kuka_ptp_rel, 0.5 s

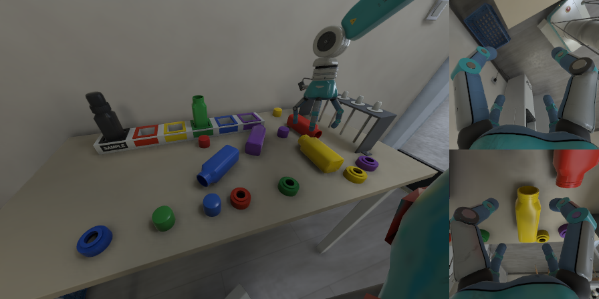R joints 81 89 -121 93 -66 55 -17, 329 -540 110, -20 8 -98, -91 -38 15, 94, tips 0 -54 123, 53 0 123, 0 54 123, -53 0 123. L joints 94 89 -84 128 -73 83 -34, 348 327 326, -1 1 -100, 0 -100 -1, 100, tips 0 57 123, 57 0 123, 0 -57 123, -57 0 123. Torso joints 494. Base. Head -36 38. Camera 145 -51 340, 64 -46 -62, -59 -81 0

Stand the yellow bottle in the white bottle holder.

R: PTP_REL {A1 -2.45, A2 -0.85, A3 -0.25, A4 -1.08, A5 1.45, A6 -0.74, A7 -1.83}
R: GRIP(94.6)
L: PTP_REL {A1 0.05, A2 0.07, A3 0.03, A4 0.17, A5 0.01, A6 0.01, A7 0.11}
L: GRIP(100.4)
